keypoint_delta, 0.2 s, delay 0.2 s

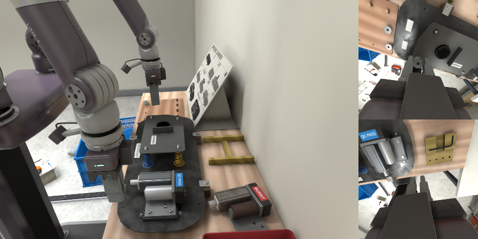R -142 357 357, 0 100 0, 3 0 -100, 13. L -105 363 816, 1 100 1, 18 1 -98, 28. Base. Camera 497, -2 48 88, 100 5 0

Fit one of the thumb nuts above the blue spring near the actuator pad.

R500500500 L491501396494500524501501472 B500500500
